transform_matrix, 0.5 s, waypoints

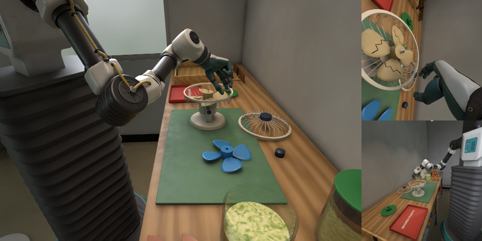R 407 -451 203, 6 -54 -84, 99 11 0, 46, tips 15 17 124, 23 77 125, 6 77 125, -10 40 66, -21 39 59. Base. Camera -258 -802 490, 66 57 -49, 63 -77 -5
matrix: -0.090 0.994 0.064 0.407 0.832 0.111 -0.544 -0.451 -0.548 0.004 -0.837 0.203; gripper: 0.046; thumb: 0.015 0.017 0.124; index: 0.023 0.077 0.125; middle: 0.006 0.077 0.125; ring: -0.010 0.040 0.066; little: -0.021 0.039 0.059
base: 0.000 0.000 0.000

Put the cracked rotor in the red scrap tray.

matrix: -0.350 0.859 0.373 0.413 0.584 0.512 -0.630 -0.334 -0.732 -0.003 -0.681 0.214
